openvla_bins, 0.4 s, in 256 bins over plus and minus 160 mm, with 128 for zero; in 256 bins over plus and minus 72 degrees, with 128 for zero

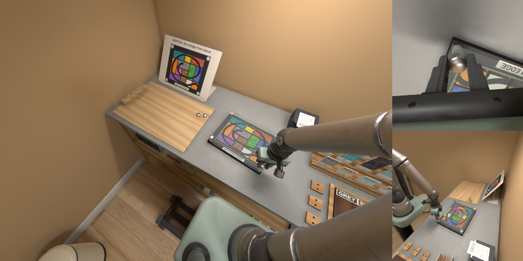R 296 156 645, 0 57 82, -98 -16 11, 24. Base. Camera 690, 0 -57 -82

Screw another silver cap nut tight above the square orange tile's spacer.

129 131 133 128 128 128 1 128 128 128
